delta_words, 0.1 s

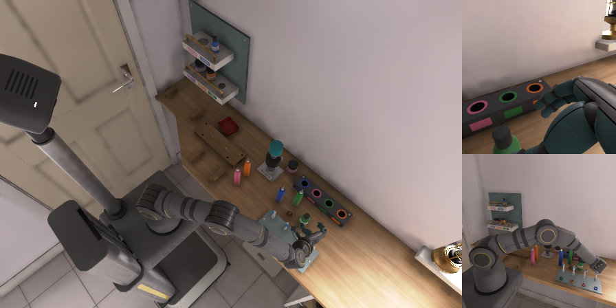R 331 1116 341, 1 64 77, 100 0 -2, 56, tips 13 5 105, 18 74 105, 3 73 106. Base. Camera 1223, 1 86 52, 100 -1 0

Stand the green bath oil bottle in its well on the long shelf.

R left 1 down 21 away 18 open 1t500500500i500500500m500500500 B500500500
